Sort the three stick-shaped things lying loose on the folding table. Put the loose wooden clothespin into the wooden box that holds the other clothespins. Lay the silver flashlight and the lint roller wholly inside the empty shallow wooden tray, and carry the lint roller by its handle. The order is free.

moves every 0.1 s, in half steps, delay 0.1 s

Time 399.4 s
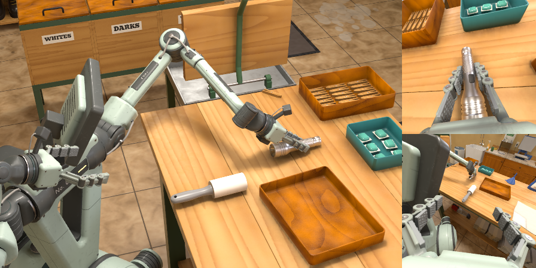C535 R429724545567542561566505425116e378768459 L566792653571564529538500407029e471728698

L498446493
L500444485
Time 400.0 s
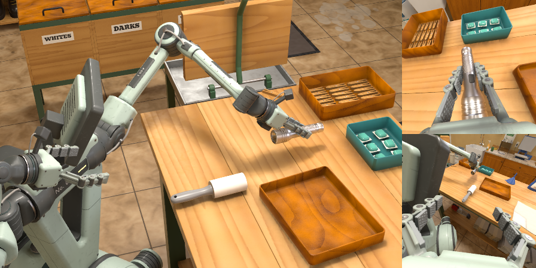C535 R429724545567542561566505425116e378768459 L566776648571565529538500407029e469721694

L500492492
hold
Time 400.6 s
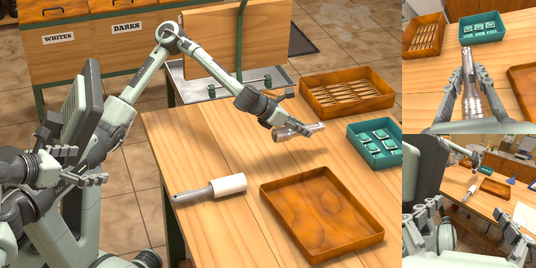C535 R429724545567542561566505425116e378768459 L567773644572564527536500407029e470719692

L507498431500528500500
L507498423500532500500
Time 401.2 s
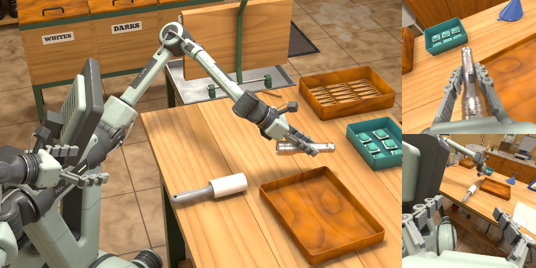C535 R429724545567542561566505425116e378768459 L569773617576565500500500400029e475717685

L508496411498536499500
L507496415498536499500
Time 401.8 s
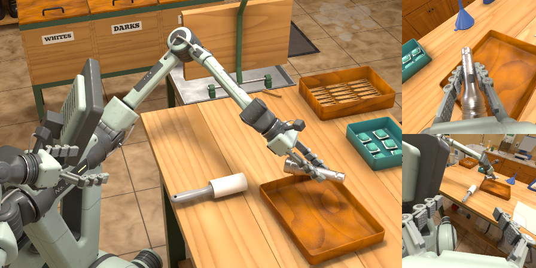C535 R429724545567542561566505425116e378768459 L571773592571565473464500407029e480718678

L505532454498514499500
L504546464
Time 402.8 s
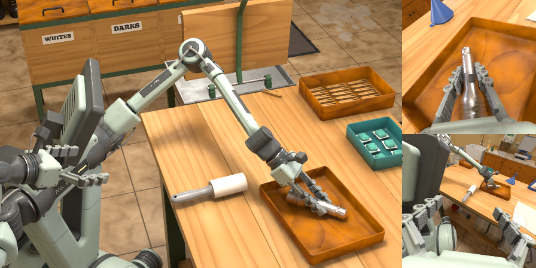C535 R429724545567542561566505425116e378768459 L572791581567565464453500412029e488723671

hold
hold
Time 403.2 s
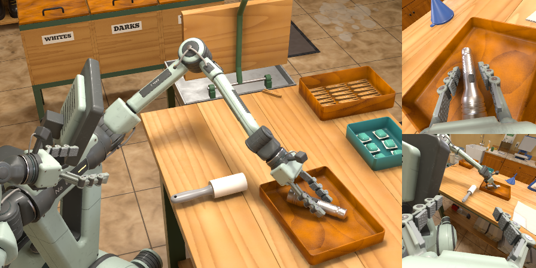C535 R429724545567542561566505425116e378768459 L572791581567565464453500412047e488723671

hold
hold
L493482502
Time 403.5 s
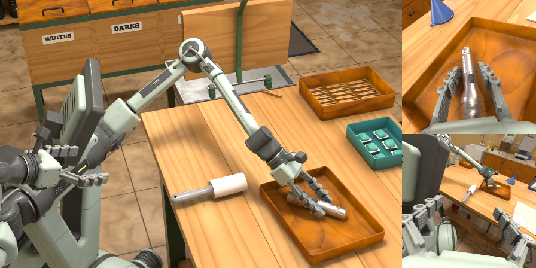C535 R429724545567542561566505425116e378768459 L572791581567565464453500412047e488723671

L488460507500500500540
L481442515500500500540
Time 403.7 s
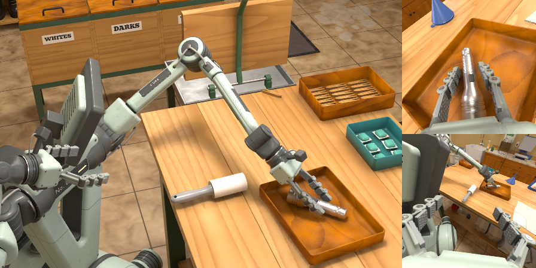C535 R429724545567542561566505425116e378768459 L571789582567565464453500412047e487722672

L476436525500500500540
L473436544500498500540
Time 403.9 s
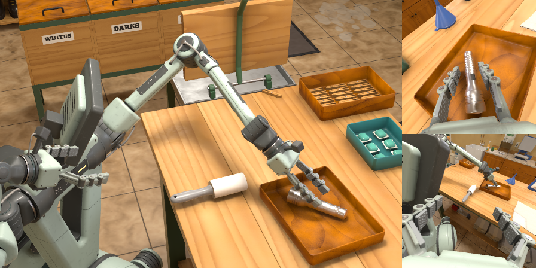C535 R429724545567542561566505425116e378768459 L569782584567564464453500412048e484720674

L471442565500494500540
L479462569500482500537
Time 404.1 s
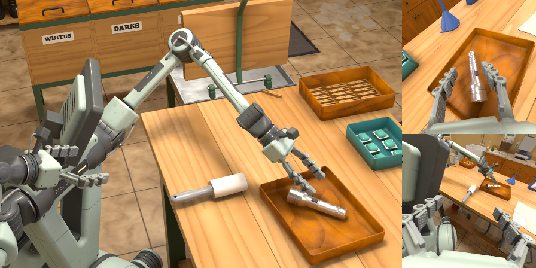C535 R429724545567542561566505425116e378768459 L566775589568564464454500411068e480719680

L485482567501470502500
L487494582501462502500
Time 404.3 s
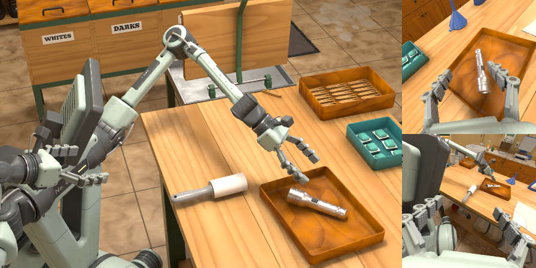C535 R429724546567542561566505425116e378768459 L564771597571564470461500408087e476720686

L486498602502462501500e470512541
L483500612502462501500
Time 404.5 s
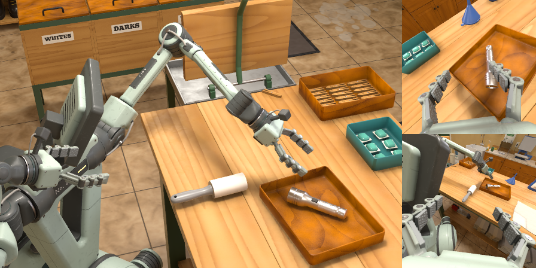C535 R429724545567542561566505425116e378768459 L562770610574565483478500402098e471720692

L484502614501462502500
L483502614501464502500
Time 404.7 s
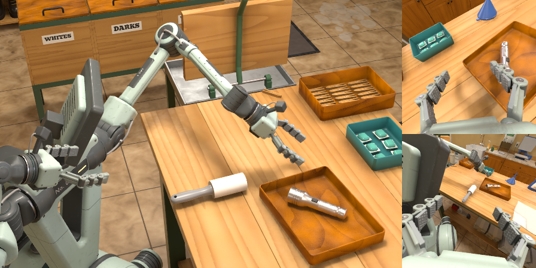C535 R429724545567542561566505425116e378768459 L560771619576565491488500401098e470722695

L483502614501464502500
L484502614501462502500
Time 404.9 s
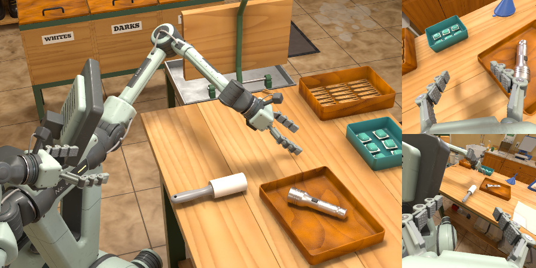C535 R429724545567542561566505425116e378768459 L559771631576565500501499400098e466725700

L483502614502462501500
L482502615502462501500
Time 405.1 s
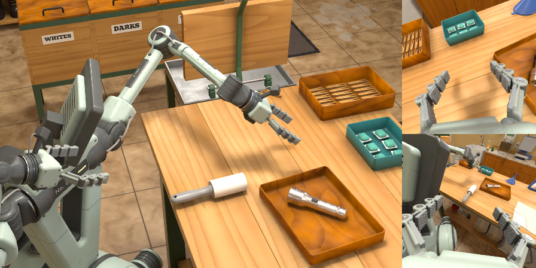C535 R429724545567542561566505425116e378768459 L557771643575566510514499401098e463729705

L482502615501462502500
L482502615501460502500
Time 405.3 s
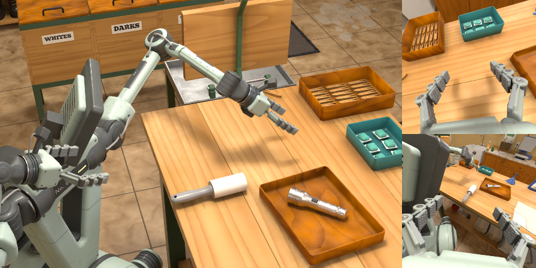C535 R429724545567542561566505425116e378768459 L555771656573566520527499404098e459734710

L481500613502460501500
L481500611502460501500
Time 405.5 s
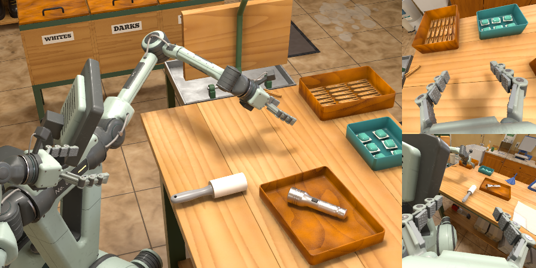C535 R429724545567542561566505425116e378768459 L554771668569566530540499409098e456737713

L483500605501462502500
L483502597501464502500
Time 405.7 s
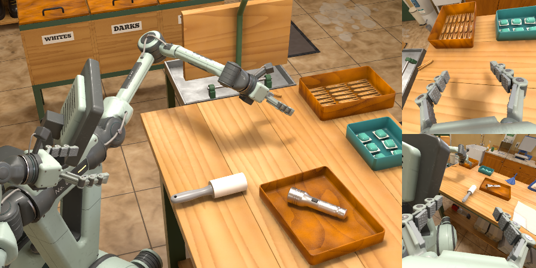C535 R429724545567542561566505425116e378768459 L552771680564566539553499415098e453738715

L483504591502466501500
L483504597502472501500
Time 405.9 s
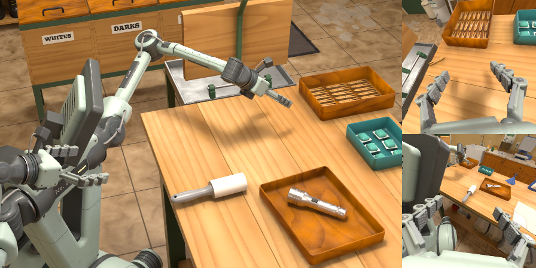C535 R429724545567542561566505425116e378768459 L550771690558567546563499422098e450737716

L483506605502478501500
L483506603502480501500
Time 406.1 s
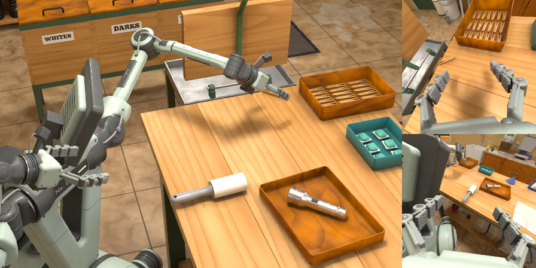C535 R429724545567542561566505425116e378768459 L549772701553567552570500429098e447736717

L485508591500480500500
L486508573500482500500
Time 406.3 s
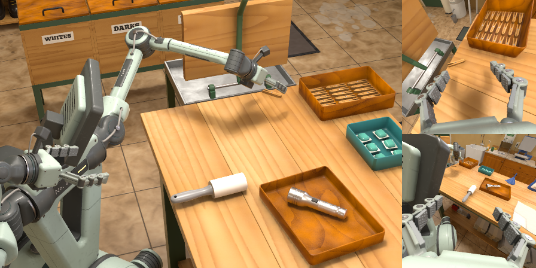C535 R429724545567542561566505425116e378768459 L547773712549567556575500434098e443735717

L488506557502486501500
L494502536502492501500
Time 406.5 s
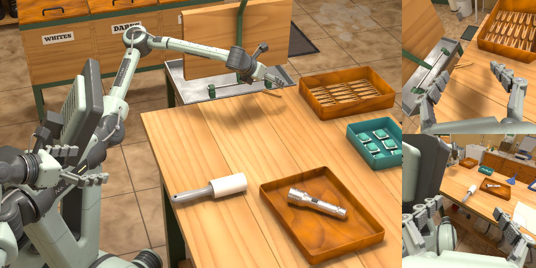C535 R429724545567542561566505425116e378768459 L546774719546567558579500439098e440734718

L496502520500496500500
L497500510
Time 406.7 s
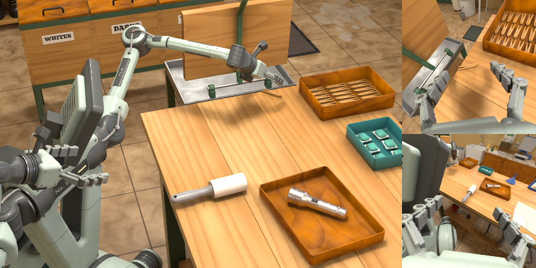C535 R429724545567542561566505425116e378768459 L545774722545567560580500440098e439734718

L499500504500498500500
hold
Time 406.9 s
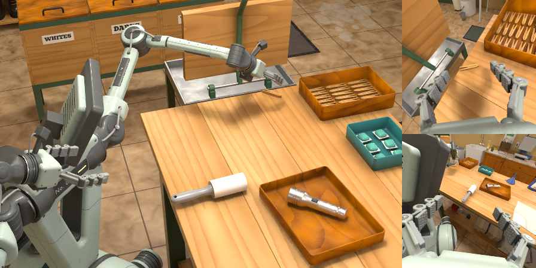C535 R429724545567542561566505425116e378768459 L545774723544567560581500441098e439734718

hold
L504514509
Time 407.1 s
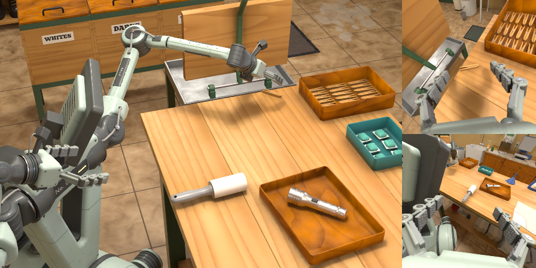C535 R429724545567542561566505425116e378768459 L545774723544567560581500441098e439734718

L509530519
L513544527500502500500
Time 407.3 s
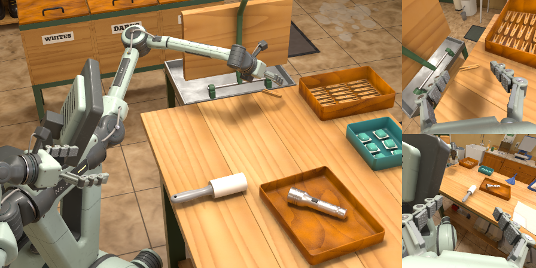C535 R429724545567542561566505425116e378768459 L546776725544567560581500441098e439734718

L513548529
L511546526500502500500
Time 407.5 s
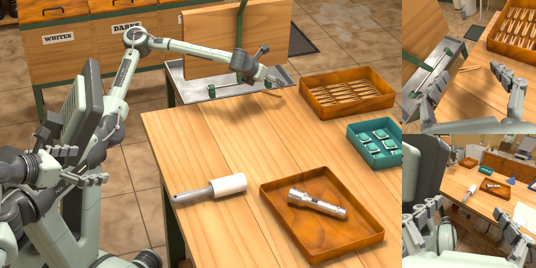C535 R429724545567542561566505425116e378768459 L547781728544567560580500441098e440735718

L512542524
L511538520
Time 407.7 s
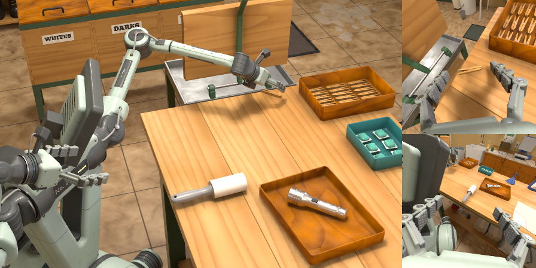C535 R429724545567542561566505425116e378768459 L549786730544567559580500440098e440736719

L510532515
L509526511
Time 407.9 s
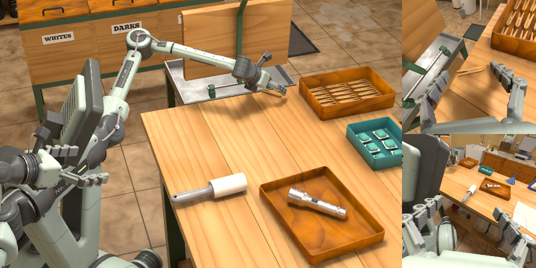C535 R429724545567542561566505425116e378768459 L550790733544567559580500440098e441737719

L506522508
L503512505
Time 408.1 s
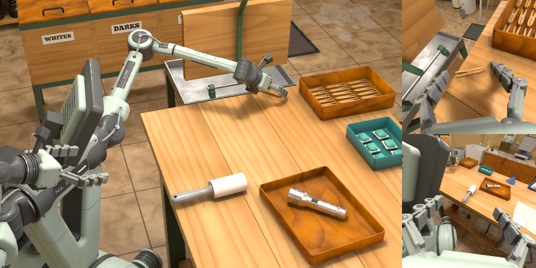C535 R429724545567542561566505425116e378768459 L551793734544567559580500440098e442738719

hold
hold
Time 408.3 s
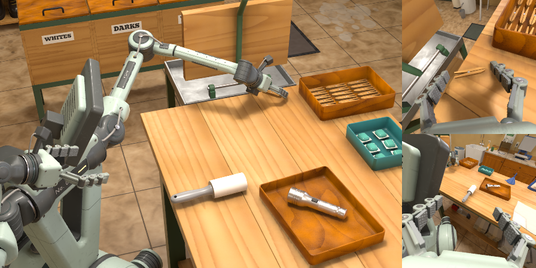C535 R429724545567542561566505425116e378768459 L551794734545567559580500440098e443739719

L500500500500500500470
hold
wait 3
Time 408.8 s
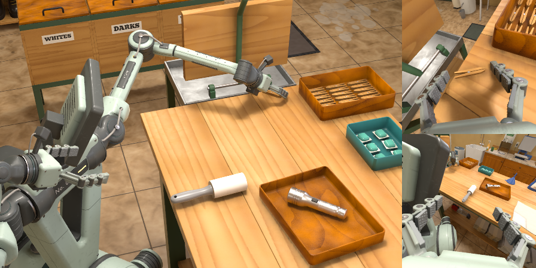C535 R429724545567542561566505425116e378768459 L551794734545567559580500440098e443739719

hold
hold
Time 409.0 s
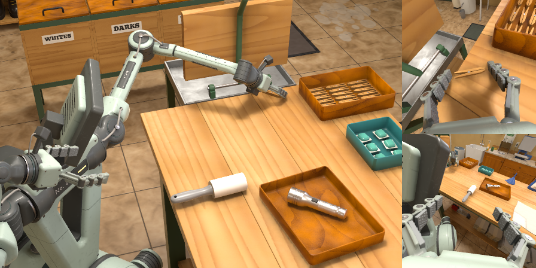C535 R429724545567542561566505425116e378768459 L551794734545567559580500440082e443739719

hold
L502498501
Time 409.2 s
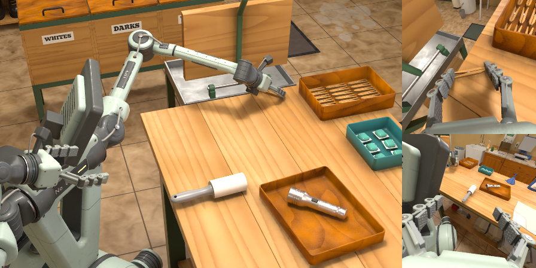C535 R429724545567542561566505425116e378768459 L551794734545567559580500440074e443739719

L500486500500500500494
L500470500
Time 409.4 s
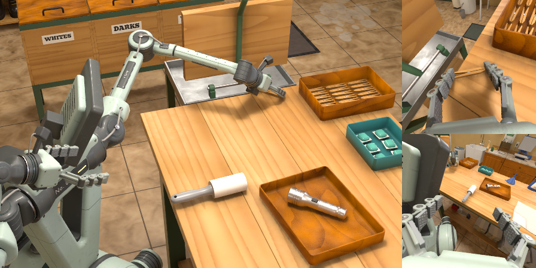C535 R429724545567542561566505425116e378768459 L551794734544567559580500440074e443739719

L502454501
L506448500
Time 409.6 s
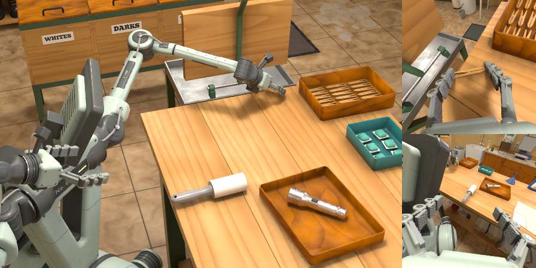C535 R429724545567542561566505425116e378768459 L551789734545567559580500440074e442738719

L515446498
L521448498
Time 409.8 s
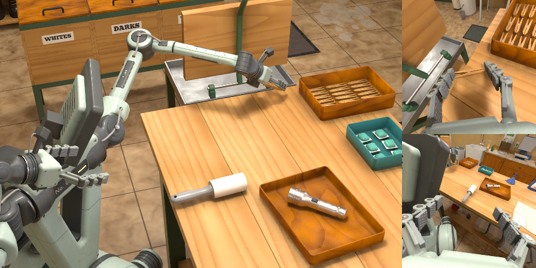C535 R429724545567542561566505425116e378768459 L552785734545567559580500440074e442738719

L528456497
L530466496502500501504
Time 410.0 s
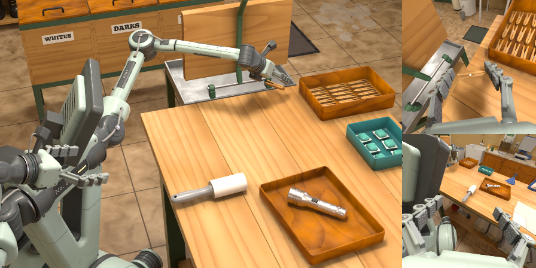C535 R429724545567542561566505425116e378768459 L554779734544567559580500440074e445738718

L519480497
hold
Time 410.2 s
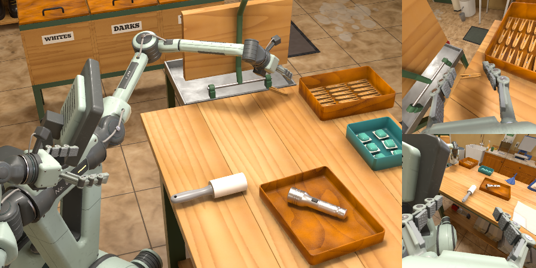C535 R429724545567542561566505425116e378768459 L558775733544567560580501440068e448740718

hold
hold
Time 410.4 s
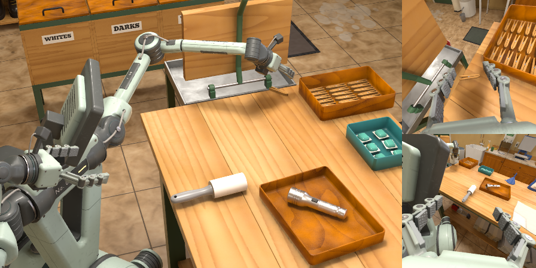C535 R429724545567542561566505425116e378768459 L558774733544567560580501440068e449740717

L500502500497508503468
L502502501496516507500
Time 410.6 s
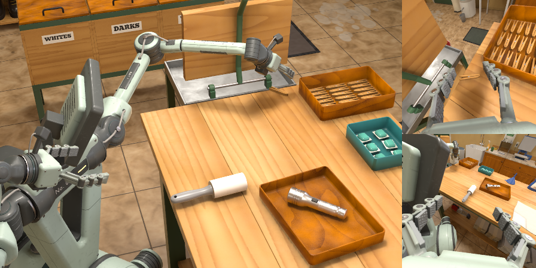C535 R429724545567542561566505425116e378768459 L558774733544567560580501440068e449740717

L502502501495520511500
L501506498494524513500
